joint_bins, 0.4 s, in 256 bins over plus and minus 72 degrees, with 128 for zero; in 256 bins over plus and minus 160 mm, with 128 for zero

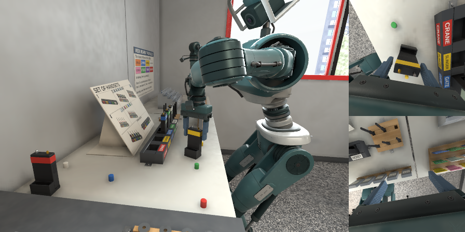R joints 102 88 -82 118 -79 108 32, 328 -403 252, -1 0 -100, 0 -100 0, 110. L joints 90 56 -105 138 79 -80 -35, 292 183 88, 0 0 -100, 88 -48 0, 71. Torso joints 342. Base. Camera 280 882 346, 13 -96 -26, -99 -14 2

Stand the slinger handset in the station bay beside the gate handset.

128 128 128 128 128 128 128 255 128 128 128 128 128 128 128 75 128 128 128 128
